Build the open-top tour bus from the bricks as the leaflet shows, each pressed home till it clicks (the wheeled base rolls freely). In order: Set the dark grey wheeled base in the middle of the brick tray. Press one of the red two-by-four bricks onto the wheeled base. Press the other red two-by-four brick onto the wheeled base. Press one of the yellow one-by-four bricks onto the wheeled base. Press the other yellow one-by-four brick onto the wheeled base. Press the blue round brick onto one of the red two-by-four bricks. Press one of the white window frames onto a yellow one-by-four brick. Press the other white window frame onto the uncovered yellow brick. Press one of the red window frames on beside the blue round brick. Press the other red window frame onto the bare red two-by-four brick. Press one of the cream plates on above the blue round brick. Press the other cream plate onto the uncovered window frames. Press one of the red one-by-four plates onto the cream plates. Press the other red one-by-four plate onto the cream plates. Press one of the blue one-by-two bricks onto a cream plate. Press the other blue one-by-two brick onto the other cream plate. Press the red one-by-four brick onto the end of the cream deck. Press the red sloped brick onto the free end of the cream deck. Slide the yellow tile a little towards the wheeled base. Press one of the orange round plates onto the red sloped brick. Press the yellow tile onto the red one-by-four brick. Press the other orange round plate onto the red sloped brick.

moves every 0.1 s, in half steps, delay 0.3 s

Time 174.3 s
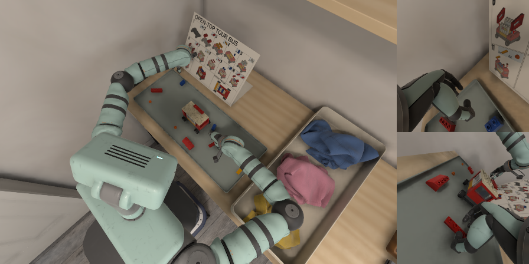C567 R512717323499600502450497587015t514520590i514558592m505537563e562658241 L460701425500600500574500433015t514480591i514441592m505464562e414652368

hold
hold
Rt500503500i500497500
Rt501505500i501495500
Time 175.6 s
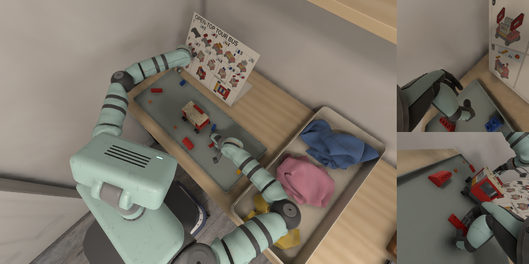C567 R511721323499600502450497587006t514525590i515551592m505537563e561660241 L460701425500600500574500433015t514480591i514441592m505464562e414652368

Rt501507498i501493497m500500497
hold
Rm500500497
hold
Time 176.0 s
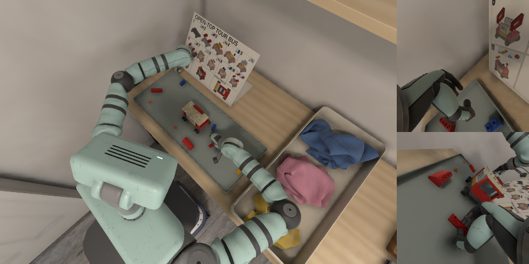C567 R511721323499600502450497587005t515526590i515550591m505537560e561661241 L460701425500600500574500433015t514480591i514441592m505464562e414652368

hold
Rm500500497
Re497520497
Re495536491
hold
R499496497m500501499
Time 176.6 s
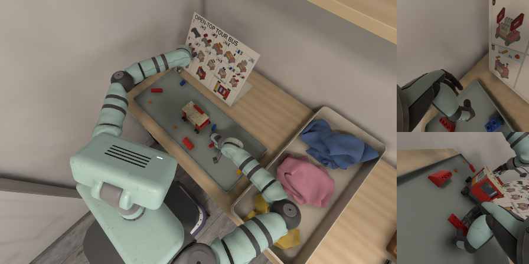C567 R511721323499600502450497587005t515526590i515550591m505537556e561660241 L460701425500600500574500433015t514480591i514441592m505464562e414652368

R499490497e500506500
R499480497
R498468499500508500500
R496454500500518500500
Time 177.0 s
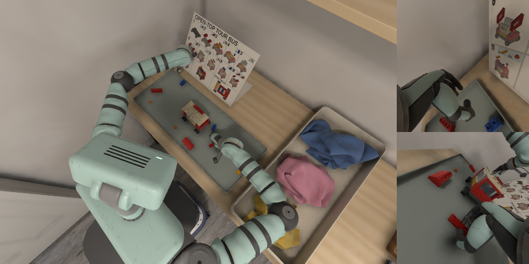C567 R511721323499600502450497587005t515526590i515550591m505537554e561665240 L460701425500600500574500433015t514480591i514441592m505464562e414652368

R492446503500528500500
R490446507500534500500
R487448509500536500500
R483450514500536500500
